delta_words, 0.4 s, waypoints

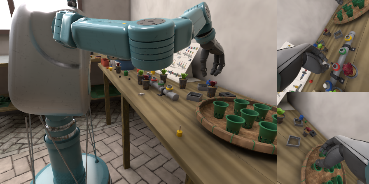R 280 145 628, 0 100 0, 93 0 36, 30, tips 15 24 125, 24 69 125, 6 69 125. L 90 173 967, -1 100 0, -99 -1 13, 7, tips 16 -36 124, 24 -58 125, 6 -58 125. Base. Camera 1078, 0 34 94, 100 -1 0

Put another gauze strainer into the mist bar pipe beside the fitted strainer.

R right 0 close 1t500500501i500500500m500499500 L right 7 down 16 near 8 tipaway 0 close 7t501491497i499504499m500504498
